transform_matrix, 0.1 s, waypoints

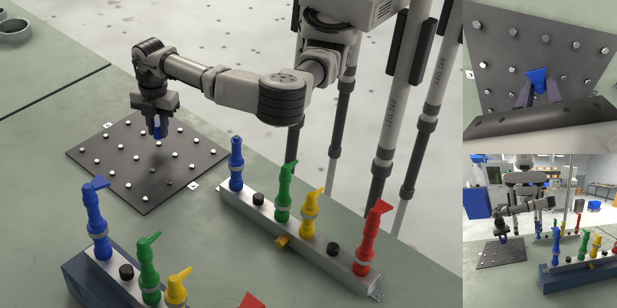R 597 -238 49, 1 1 -100, -40 92 1, 24. Base. Camera 1262 645 966, -54 -51 -67, -69 73 0
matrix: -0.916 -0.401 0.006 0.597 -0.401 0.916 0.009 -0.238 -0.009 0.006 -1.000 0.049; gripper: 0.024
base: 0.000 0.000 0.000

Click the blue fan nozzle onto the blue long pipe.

matrix: -0.908 -0.419 0.005 0.597 -0.419 0.908 0.009 -0.227 -0.008 0.006 -1.000 0.079; gripper: 0.000
